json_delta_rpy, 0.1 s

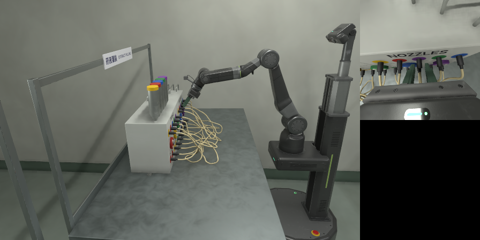R 730 -25 216, 57 -1 -82, -2 -100 0, 26. Base. Camera 566 1484 686, 12 -93 -36, -99 -11 -5

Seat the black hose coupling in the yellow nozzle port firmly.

{"arm": {"position": {"x": -12.1, "y": 1.0, "z": 7.2}}}
